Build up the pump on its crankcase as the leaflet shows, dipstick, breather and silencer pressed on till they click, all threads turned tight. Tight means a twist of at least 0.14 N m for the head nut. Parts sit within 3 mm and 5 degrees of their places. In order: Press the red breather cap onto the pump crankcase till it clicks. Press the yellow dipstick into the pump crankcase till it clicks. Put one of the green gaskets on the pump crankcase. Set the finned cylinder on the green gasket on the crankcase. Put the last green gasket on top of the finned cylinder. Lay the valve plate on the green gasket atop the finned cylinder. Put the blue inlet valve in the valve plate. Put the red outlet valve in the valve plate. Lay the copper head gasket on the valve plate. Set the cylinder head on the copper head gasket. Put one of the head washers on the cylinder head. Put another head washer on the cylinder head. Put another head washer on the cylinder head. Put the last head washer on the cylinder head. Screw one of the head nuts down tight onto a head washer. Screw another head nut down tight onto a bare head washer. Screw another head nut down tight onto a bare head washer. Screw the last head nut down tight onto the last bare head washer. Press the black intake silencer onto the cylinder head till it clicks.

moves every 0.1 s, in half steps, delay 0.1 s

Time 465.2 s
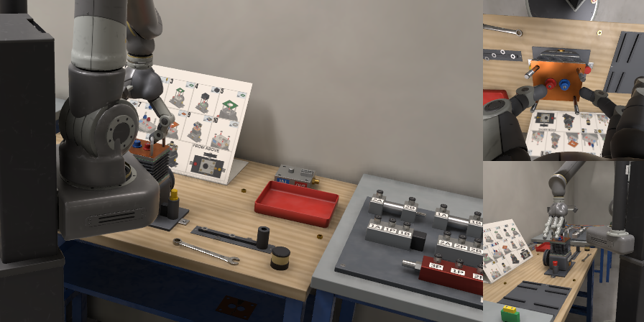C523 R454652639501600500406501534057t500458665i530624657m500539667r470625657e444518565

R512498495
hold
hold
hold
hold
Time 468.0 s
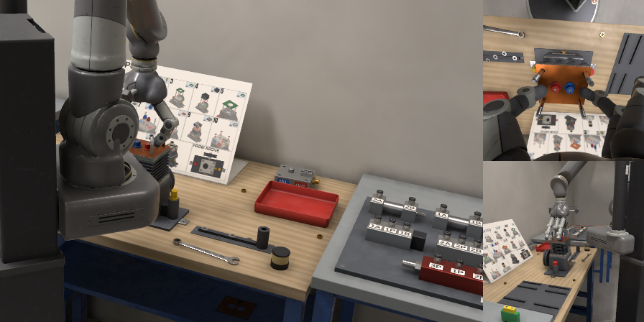C523 R455653638500600500406500534061t500457666i530624658m500541669r470623658e444518565

Rt500460510i500472518m500540509r500472518
Rt500467503i500476514m500533502r500475514
Ri500485507
Rt500489497m500508498
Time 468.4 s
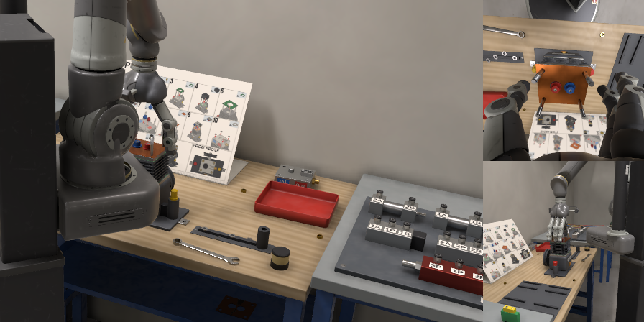C523 R455653638500600500406500534148t500415678i530595677m500586679r470594677e444518565

hold
Rr500499500
R500492500t500506499i500492500m500492500r500491500
R500476498t500512500i500488500m500488500r500488500
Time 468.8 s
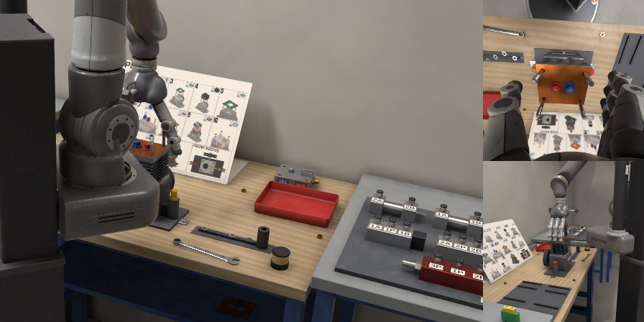C523 R455653638500600500406500534152t500408676i530590678m500590678r470590678e443518565

R504452502500502500500t500511500i500489500m500489500r500489500
R511428505500506500500t500509499i500490499m500489499r500490499
R530424517500512500500t500507499i500489499m500489499r500490499
R553436533500522500500t500507500i500489500m500489500r500490500
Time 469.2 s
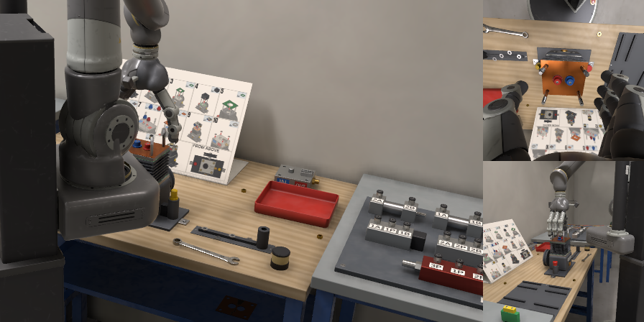C523 R456641639501600501407500537128t500422676i530574678m500573678r470574678e437517557

R579458549498532500500t500507500i500495500m500495500r500495500
R600478559498540500500t500507500i500495500m500494500r500495500
R608490564500544500500t500508500i500496500m500496500r500495500
R610492564500546500500t500501500i500499500m500499500r500499500
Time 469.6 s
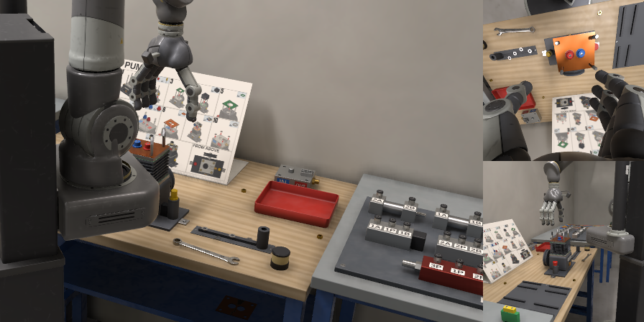C523 R474632650500600500419500559111t500430676i530565678m500564678r470565678e449518568

R611494566500544500500t500508501i500494501m500494501r500494501
R611494566502544498500t500501500i500498500m500499500r500498500
R611494566502544498500t500502500m500498500r500499500
R609492566502544498500t500516500i500492500m500493500r500492500
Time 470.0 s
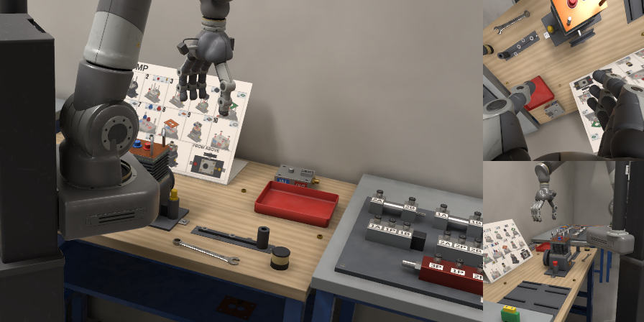C523 R499631665500600500444500583103t500434677i530561678m500561678r470561678e466523583

R609494568502544498500t500502499i500501500m500501500r500501500
R609494566502544498500m500503500
R604502563502544498500
R600516559502542498500
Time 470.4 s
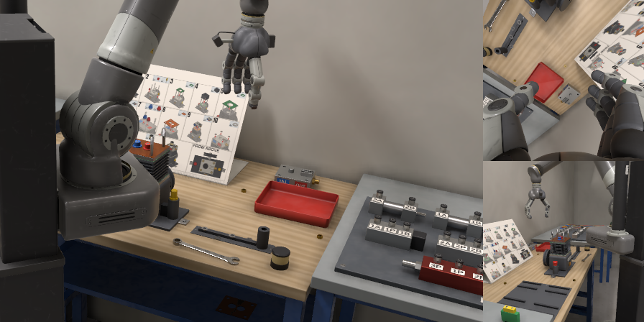C523 R522629679500600500475500597100t500438676i530561678m500561678r470561679e481534597

R589540554502536498500
R577570547502530500500
R562594540502524500500
R553608535502522498500
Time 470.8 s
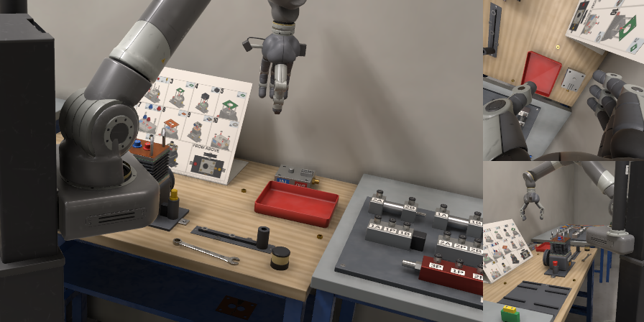C523 R541641690499600499501501600102t500436676i530562678m500562678r470562678e492550611

R549612532502520498500
R549614530502520498500
R547612530502518498500
R543604528502518498500
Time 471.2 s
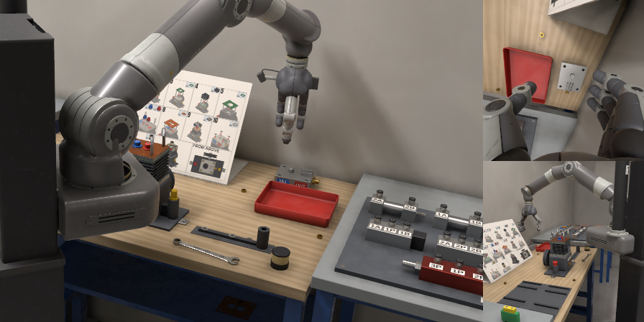C523 R552665697500600499517501598102t500436676i530562678m500562678r470562678e501568621

R534582523502514498500
R522556516502508498500
R511530509504504498500
hold
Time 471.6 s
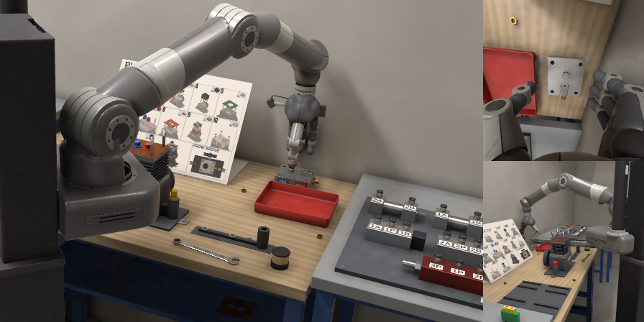C523 R559681701500600499527501596102t500436676i530562678m500562678r470562678e504581626

R500502502502500500500
R500500502500500500500
hold
hold
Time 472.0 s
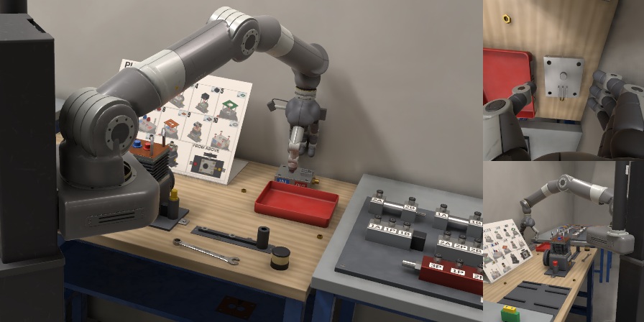C523 R559682702500600500527500596102t500436676i530562678m500562678r470562678e504581626

hold
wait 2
R500508500
R500520500
R500536500
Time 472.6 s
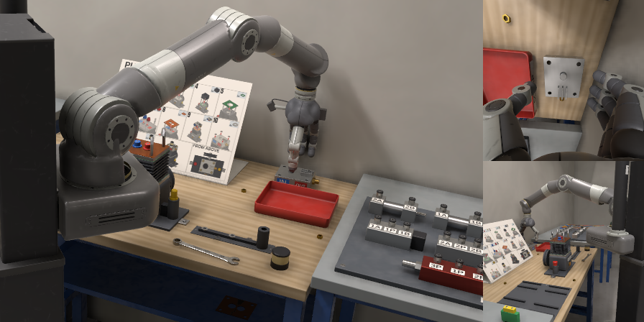C523 R559683702501600500527500596102t500436676i530562678m500562678r470562678e504583626

R502546500500500502500
R502548500
R500542500
R498528500502500500500
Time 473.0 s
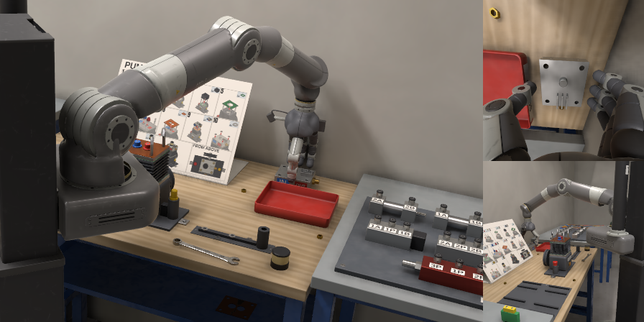C523 R559692702499600499527501596102t500436676i530562678m500562678r470562678e506589627

R500512500
hold
R500502500
hold
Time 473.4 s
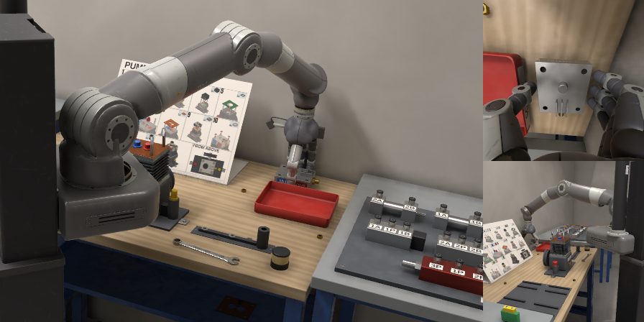C523 R559695702500600500527500596102t500436676i530562678m500562678r470562678e506589627

hold
Rt500506500i500496500m500496500r500497500
Rm500495500r500496500
Ri500495500m500495500
Ri500495500m500495500r500496500
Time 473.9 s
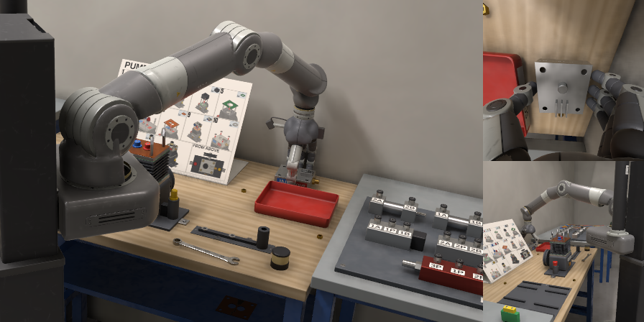C523 R559695702500600500527500596093t500441676i530558678m500557678r470559678e506589627

Ri500495500m500495500r500496500
Rt500502500i500495500m500495500r500496500
Rt500503500i500495500m500495500r500496500
Rt500499500i500495500m500495500r500495500
Rt500498500i500500499m500501500
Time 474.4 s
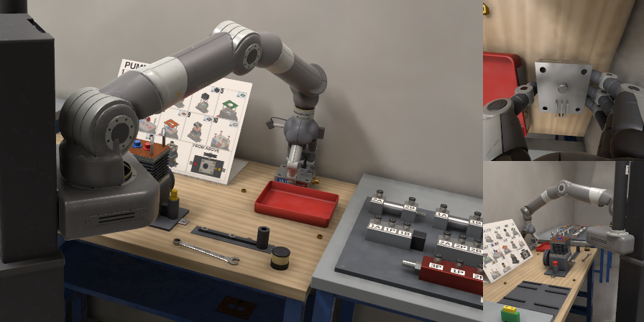C523 R559695702500600500527500596088t500441676i530552678m500552678r470553678e506589627

Ri500501500m500501500r500495500
Rt500502500i500499500m500499500r500500499
Rt500513500i500493500m500493500r500495500
Rt500525498i500487499m500487499r500489499
Rt500532495i500483498m500483498r500483498
hold
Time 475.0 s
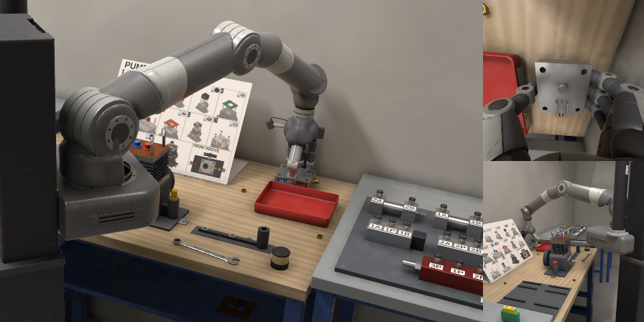C523 R559695702500600500527500596084t500444676i530551678m500551678r470551678e506589627

Rt500532495i500482498m500482498r500482498
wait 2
R500490500
R498478498
R494450497
R487420491
R474392484
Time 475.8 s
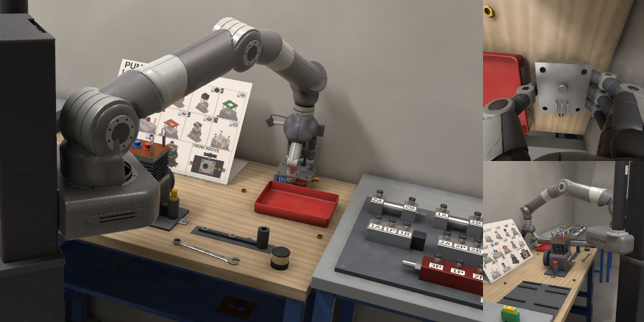C523 R558689701500600500527500596084t500444676i530551678m500551678r470551678e505582625

R460384476
R451382470
R447384469498502500500
R445386467
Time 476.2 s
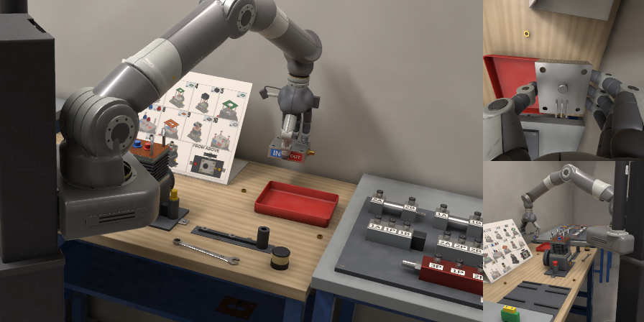C523 R549665696500600501527499596084t500444676i530551678m500551678r470551678e497559617

R441390465
R434404460500502502500
R424422455
R411446446498502502500
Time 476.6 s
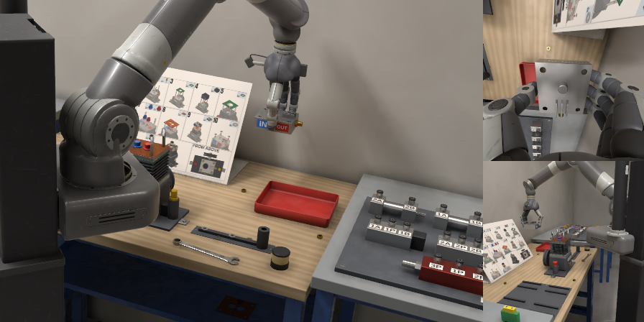C523 R536644688500600501529499596084t500444676i530551678m500551678r470551678e485541605

R400462441
R394472438498502500500
R394476436498502500500
R394478436498502502500
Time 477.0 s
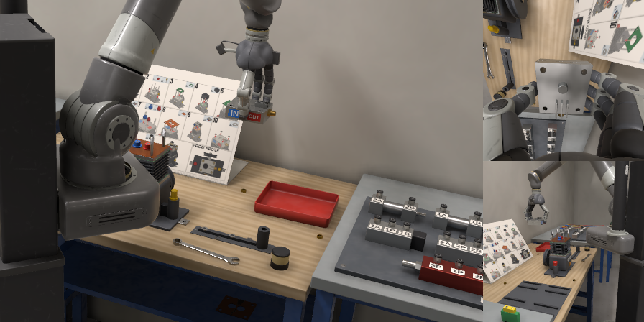C523 R514637675500600501530499595084t500444676i530551678m500551678r470551678e470527591

R394478436498502502500
R392478436498502502500
R394478436498502502500
R394480438498504502500
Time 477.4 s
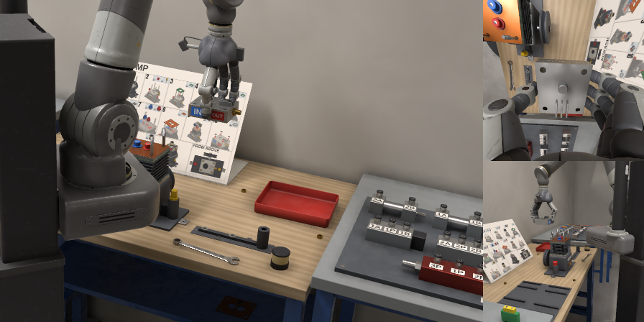C523 R491634660500600501531499595084t500444676i530551678m500551678r470551678e455520575

R394484438
R394490438
R396496439498502502500
R415506448
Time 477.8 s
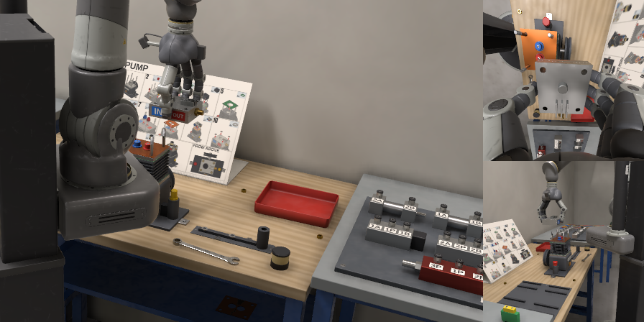C523 R468632646500600501533499594084t500444676i530551678m500551678r470551678e441517559

R434516462
R462518479
R483516492
R494506497
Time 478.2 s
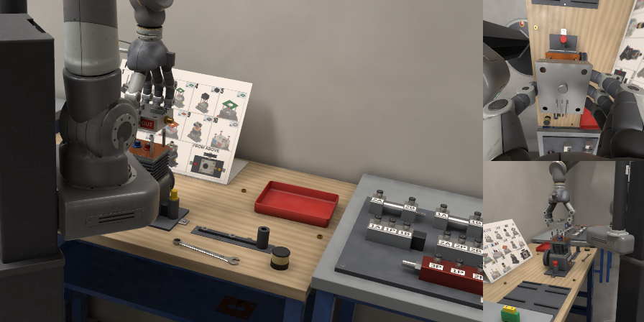C523 R456636639500600501534500594084t500444676i530551678m500551678r470551678e438518554

hold
hold
hold
hold
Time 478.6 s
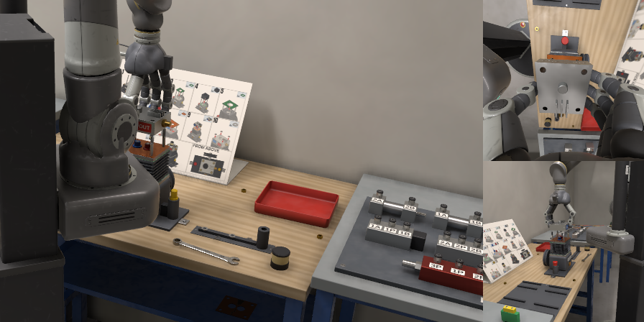C523 R455636638499600500534500594084t500444676i530551678m500551678r470551678e438518554

R500496500
hold
hold
R500500500500502498500
R500506502
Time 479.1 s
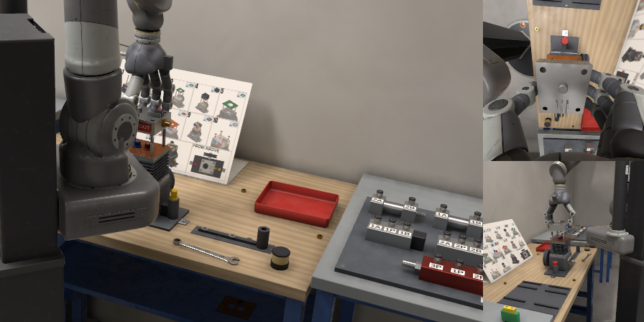C523 R455637638499600500534500594084t500444676i530551678m500551678r470551678e438517555

R502510500
R502512500
R502510500
R500506500
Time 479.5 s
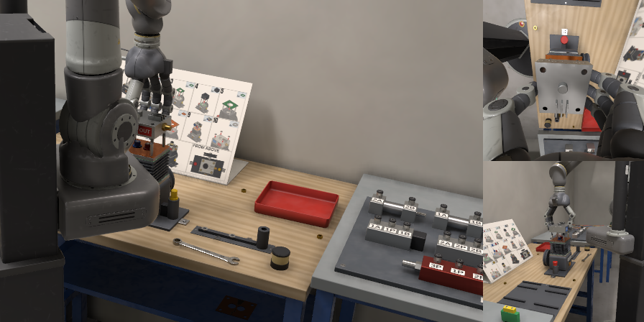C523 R456640639500600500534500594084t500444676i530551678m500551678r470551678e439517557

hold
hold
hold
hold
R500502500
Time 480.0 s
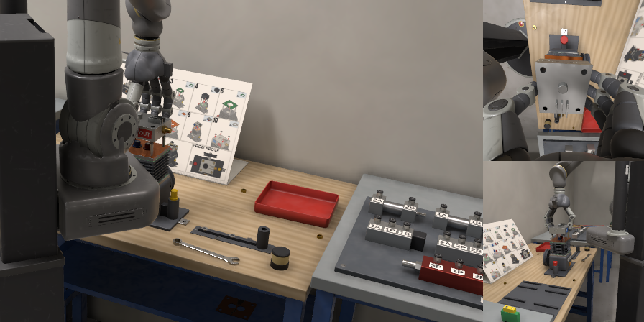C523 R456641639500600500534500594084t500444676i530551678m500551678r470551678e440517557

R500508498
R500512498
R500512500
R500510500
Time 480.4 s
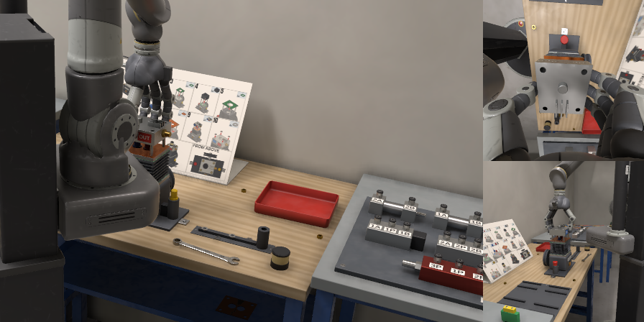C523 R456644639500600500534500594084t500444676i530551678m500551678r470551678e441517559

R500506500
R500502498
hold
hold
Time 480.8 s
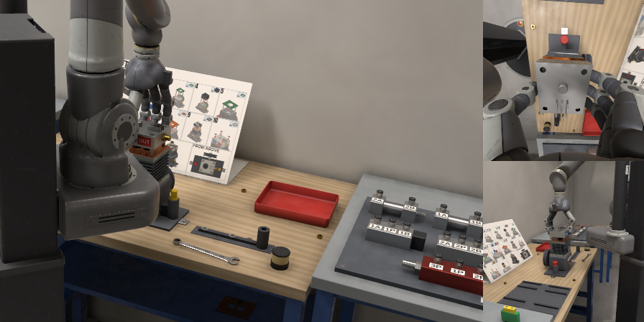C523 R456646639500600500534500594084t500444676i530551678m500551678r470551678e441517560

R500494500
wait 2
R500502500
R500510500
R500518500
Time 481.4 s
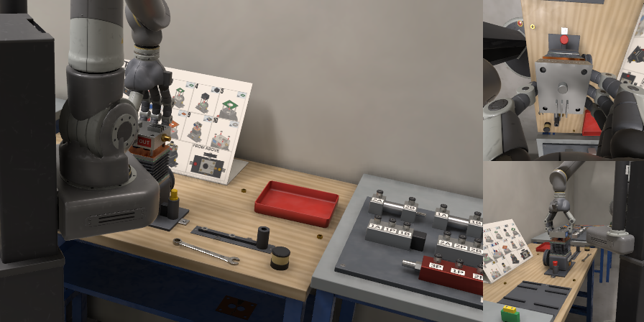C523 R456647639500600500534500594084t500444676i530551678m500551678r470551678e442517561

R500520500
R500514498
R500504498
R500498500
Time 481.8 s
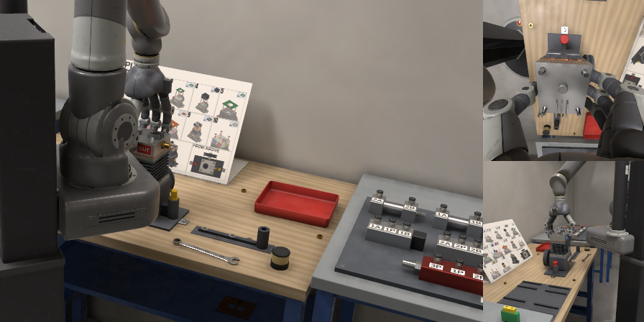C523 R456651639500600500534500594084t500444676i530551678m500551678r470551678e444518564

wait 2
R500500500t500516499i500491500m500491500r500491500
Rt500501500i500499500m500499500r500499500
Rt500498500i500501500m500501500r500501500
Rt500498500i500503500m500503500r500503500
Rt500497500i500504500m500504500r500504500
Rt500493500i500509500m500509500r500509500
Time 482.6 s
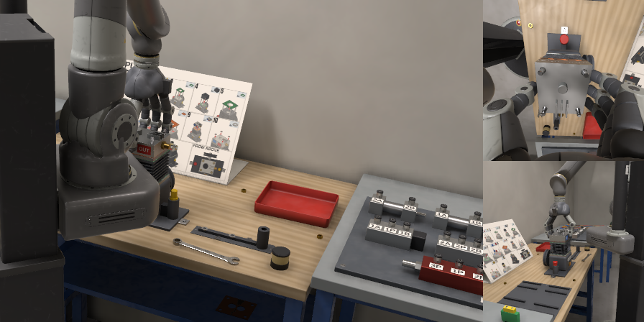C523 R456651639500600500534500594090t500441676i530554678m500554678r470554678e444518564

hold
Rt500497500i500505500m500505500r500505500
hold
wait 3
R500488498
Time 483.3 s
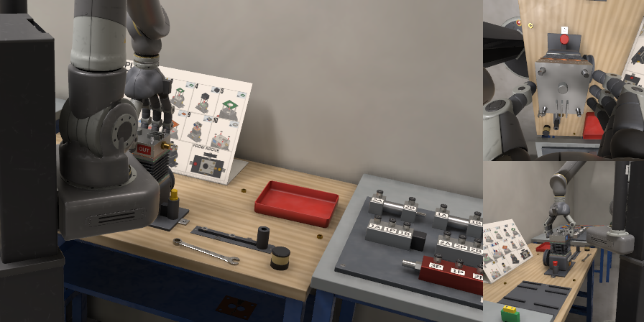C523 R456651639500600500534500594102t500436676i530561678m500561678r470561678e444518564

R500474498
R500458500
R500448500
R500452500
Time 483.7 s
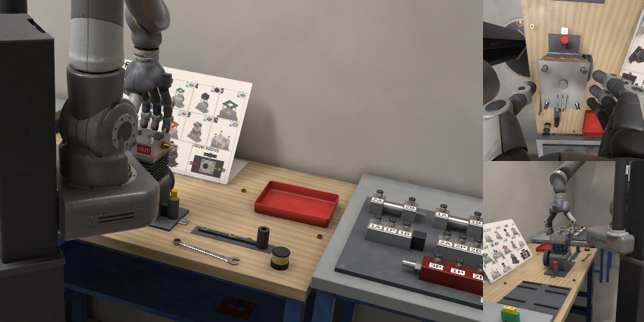C523 R456644639500600500534500594102t500436676i530561678m500561678r470561678e440517558

R500468500
R500486500
hold
R500498500
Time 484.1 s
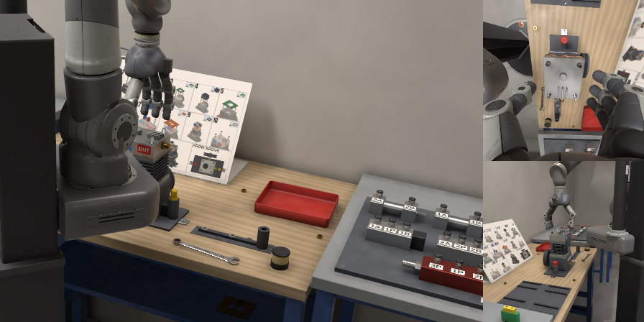C523 R456638639500600500534500594102t500436676i530561678m500561678r470561678e439517556

hold
R500500500 B499500499
B491500499
B476500500
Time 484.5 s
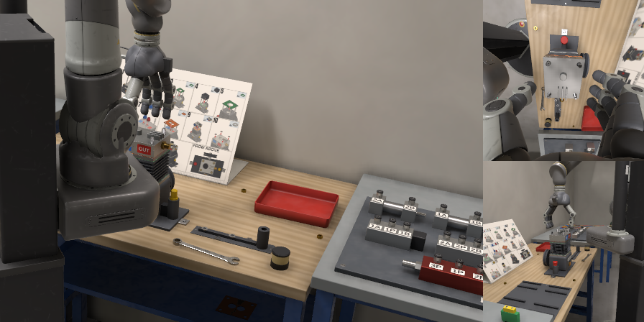C523 R456638638500600500535500594102t500436676i530561678m500561678r470561678e437517555

B461499508
B451499513
B447498511
B449498510
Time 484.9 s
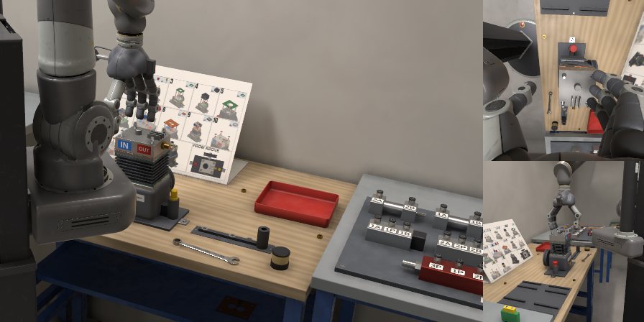C523 R441638630500600500536500593102t500436676i530561678m500561678r470561678e420517546

B458498508
B472498506
B488498505
hold
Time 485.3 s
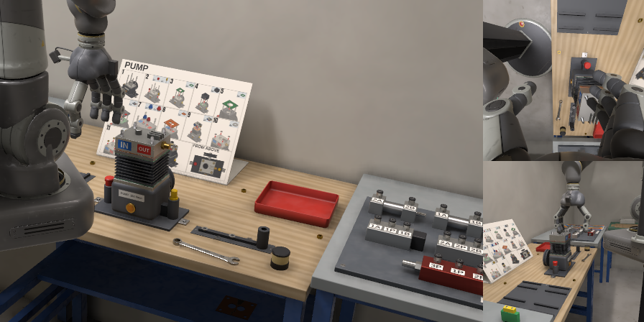C523 R425638623500600500535500594102t500436676i530561678m500561678r470561678e408517540

hold
hold
hold
hold
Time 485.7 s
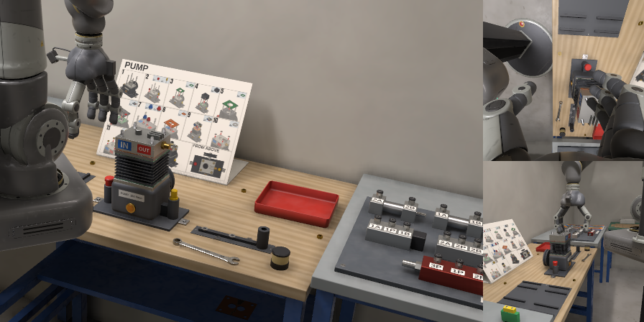C523 R425638623500600500534500594102t500436676i530561678m500561678r470561678e408517540

hold
hold
hold
B500500500
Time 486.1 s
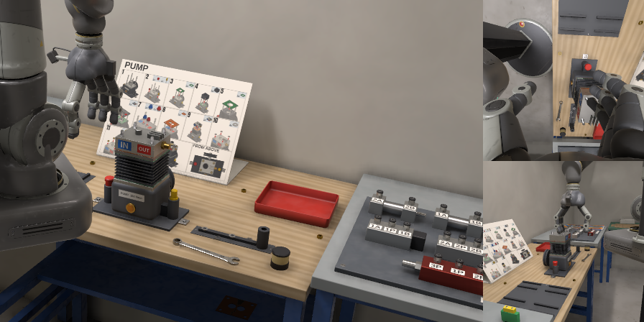C523 R426638623500600500535500594102t500436676i530561678m500561678r470561678e408517540

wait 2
Rt500499501i500504500m500502500r500504500
Rt500491502i500520499m500509501r500520499
Rt500481502i500537494m500519501r500537494
Rt500478501i500549484m500524500r500549484
Rt500481499i500540482m500519499r500540482
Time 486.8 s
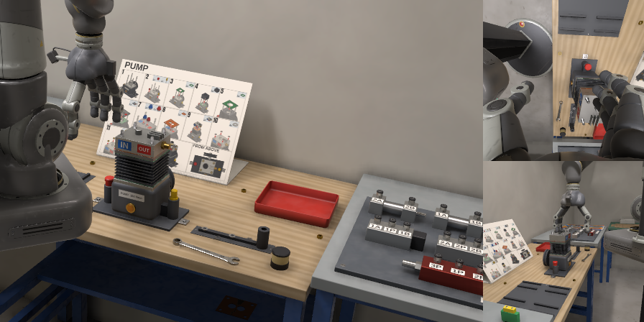C523 R426638623500600500535500594130t500423678i530590675m500576680r470590676e408517540

Rt500489498i500525485r500525484
Rt500494498i500511492m500503499r500511491
Rr500505496
hold
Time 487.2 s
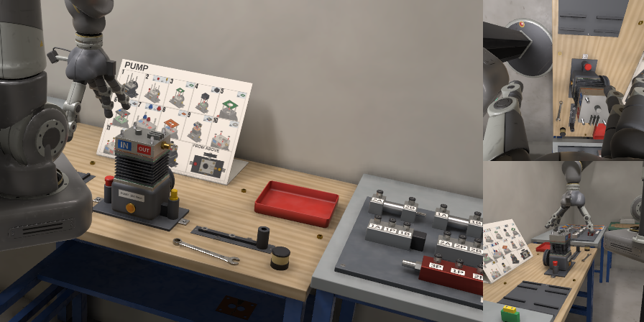C523 R426638623500600500535500594152t500409676i530624658m500590678r470623658e408517540

R508498499t500508500m500492500
R522494498500502500500t500512500m500488500
R548488496500506500500t500511500m500489500
R576484493500508500500t500509499m500489499
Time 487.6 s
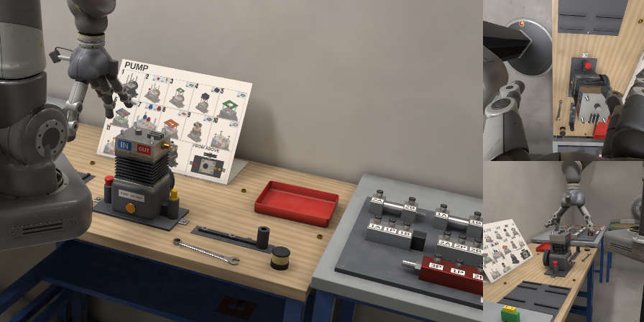C523 R429637623500600500536500593139t500418677i530625657m500580679r470625657e409517540

R600484491500510500500t500507499m500489499
R614488491500512500500t500506500m500489500
R616504491500512500500t500506500m500488500
R614526491498512498500t500507499m500487500
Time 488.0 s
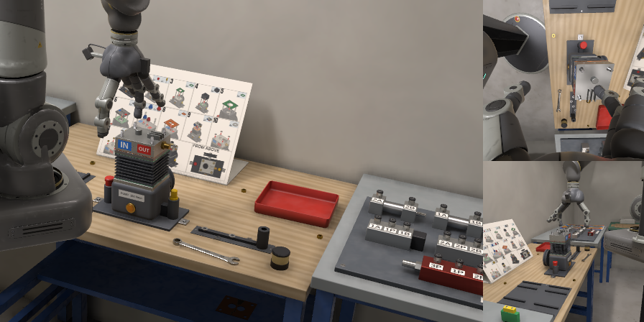C523 R451634621499600501543500590117t500426676i530625657m500567678r470625657e414517545

R604550490498510498500t500508499m500488500
R594572491500510498500t500508499m500488500
R588584494502510498500t500509500m500488496
R584590494502508498500t500509500m500488491
